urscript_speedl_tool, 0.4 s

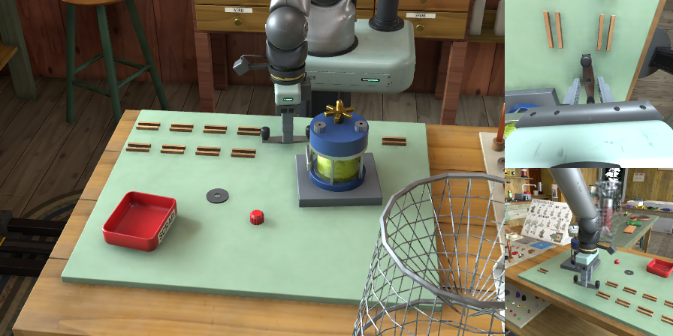R 44 818 1231, 0 100 0, 0 0 100, 33. Base. Camera 855, -2 59 80, 100 3 0

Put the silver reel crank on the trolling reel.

speedl(in_tool([0.001, 0.000, 0.023, 0.00, 0.00, 0.00]), a=5)
rq_move(179)
set_base([0.000, 0.000, 0.000])
